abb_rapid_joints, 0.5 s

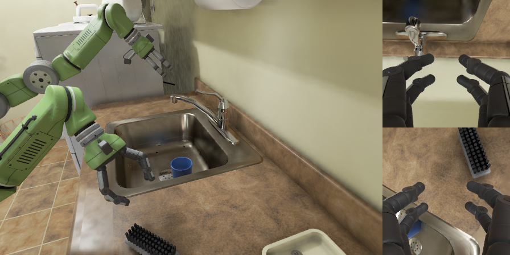R joints -15 -10 64 75 103 129 -67, 576 -193 1008, 47 -38 -80, -86 -42 -30, 61, tips 19 -39 146, 18 38 147, -18 39 147, -18 -39 147. L joints 6 37 61 32 149 109 50, 762 250 1178, 64 -1 -77, 1 100 0, 36, tips 18 26 147, 18 -26 147, -18 -26 146, -18 26 147. Torso joints 696. Camera 589 -618 1386, 27 84 -48, 95 -32 -3
T_ROB_R: MoveAbsJ [-14.9,-9.8,63.6,75.1,103.3,129.4,-66.5], vmax, fine, tool0;
T_ROB_R: g_MoveTo 61.4;
T_ROB_R: Set_thumb [18.6,-39.0,146.3];
T_ROB_R: Set_index [18.4,38.4,146.8];
T_ROB_R: Set_middle [-18.4,38.6,146.9];
T_ROB_R: Set_ring [-18.4,-38.5,146.7];
T_ROB_L: MoveAbsJ [6.0,36.8,60.7,32.3,149.3,109.4,49.7], vmax, fine, tool0;
T_ROB_L: g_MoveTo 35.6;
T_ROB_L: Set_thumb [18.5,25.7,146.9];
T_ROB_L: Set_index [18.4,-25.9,146.7];
T_ROB_L: Set_middle [-18.4,-25.7,146.4];
T_ROB_L: Set_ring [-18.4,25.8,146.5];
Set_torso [696.5];

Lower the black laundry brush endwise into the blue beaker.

T_ROB_R: MoveAbsJ [-11.4,-20.1,69.8,76.9,100.3,127.6,-86.5], vmax, fine, tool0;
T_ROB_R: g_MoveTo 61.2;
T_ROB_R: Set_index [18.4,38.7,146.9];
T_ROB_R: Set_middle [-18.4,38.9,147.0];
T_ROB_R: Set_ring [-18.4,-38.8,146.7];
T_ROB_L: MoveAbsJ [6.0,36.8,60.6,32.3,149.2,109.3,49.7], vmax, fine, tool0;
T_ROB_L: g_MoveTo 35.7;
T_ROB_L: Set_thumb [18.5,25.6,147.0];
T_ROB_L: Set_index [18.4,-25.8,146.8];
T_ROB_L: Set_middle [-18.4,-25.5,146.5];
T_ROB_L: Set_ring [-18.4,26.6,146.1];
